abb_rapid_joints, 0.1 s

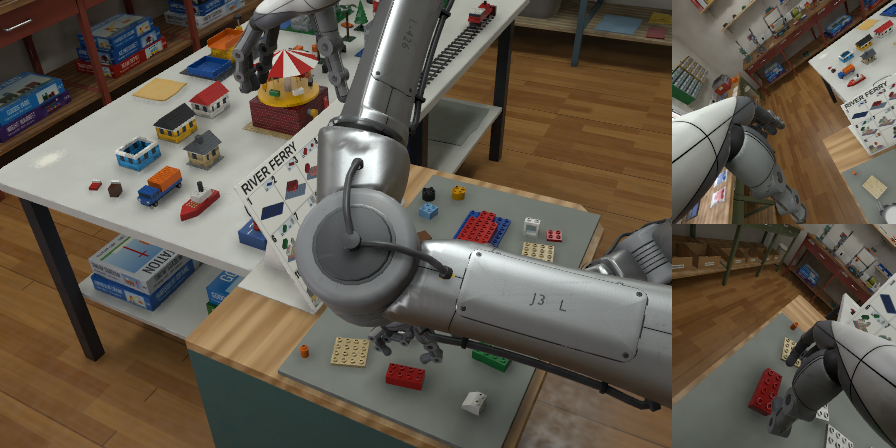R joints 18 18 -46 106 -3 -80 50, 568 -78 71, 0 0 -100, 100 8 0, 31, tips 14 18 123, 16 84 125, 7 47 80, -11 43 71. L joints 88 25 -39 95 52 -116 67, 675 -4 599, 0 0 -100, -100 0 0, 104, tips 9 10 133, 25 -112 135, 6 -113 135, -11 -113 131. Torso joints 913. Base. Camera 293 661 957, 37 -71 -60, -90 -42 -6
T_ROB_R: MoveAbsJ [18.1,17.5,-46.0,106.1,-2.9,-79.7,49.7], vmax, fine, tool0;
T_ROB_R: g_MoveTo 30.6;
T_ROB_R: Set_thumb [14.4,18.5,122.7];
T_ROB_R: Set_index [16.0,83.7,124.7];
T_ROB_R: Set_middle [6.7,46.8,80.5];
T_ROB_R: Set_ring [-10.9,43.2,71.4];
T_ROB_L: MoveAbsJ [88.2,24.7,-38.5,95.0,51.9,-115.8,66.9], vmax, fine, tool0;
T_ROB_L: g_MoveTo 103.7;
T_ROB_L: Set_thumb [8.8,9.9,133.1];
T_ROB_L: Set_index [24.9,-112.5,134.8];
T_ROB_L: Set_middle [6.5,-112.5,135.3];
T_ROB_L: Set_ring [-11.4,-113.3,131.3];
Set_torso [913.2];
Set_base [0.0,0.0,0.0];

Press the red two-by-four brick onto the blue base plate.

T_ROB_R: MoveAbsJ [17.5,17.3,-46.3,104.4,-3.5,-77.8,49.9], vmax, fine, tool0;
T_ROB_R: g_MoveTo 30.8;
T_ROB_R: Set_thumb [14.4,18.2,122.7];
T_ROB_R: Set_index [15.9,83.2,124.2];
T_ROB_R: Set_middle [6.7,46.8,80.1];
T_ROB_R: Set_ring [-10.9,43.2,71.5];
